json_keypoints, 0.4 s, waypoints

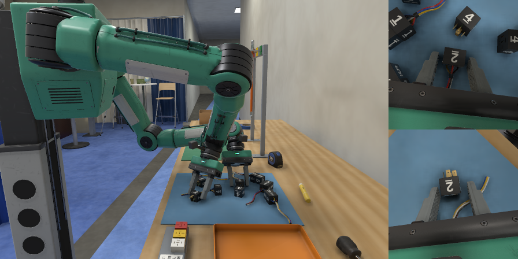R 412 -94 18, -40 -38 -84, -68 73 0, 44. L 578 -34 16, -8 -60 -80, -99 13 0, 46. Base. Camera 293 -905 415, 14 97 -21, 99 -15 -2
{"right": {"points": [460.3, -48.7, 118.6, 434.0, -117.0, 18.3, 390.5, -70.4, 18.2]}, "left": {"points": [586.8, 37.9, 111.2, 545.1, -29.8, 15.6, 610.2, -38.1, 15.6]}, "base": [0.0, 0.0, 0.000]}

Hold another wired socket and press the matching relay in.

{"right": {"points": [460.7, -48.5, 118.5, 419.5, -101.0, 18.4, 405.8, -86.4, 18.3]}, "left": {"points": [585.4, 37.9, 109.6, 567.5, -33.1, 14.0, 587.4, -35.4, 14.1]}, "base": [-0.2, -0.2, 0.000]}
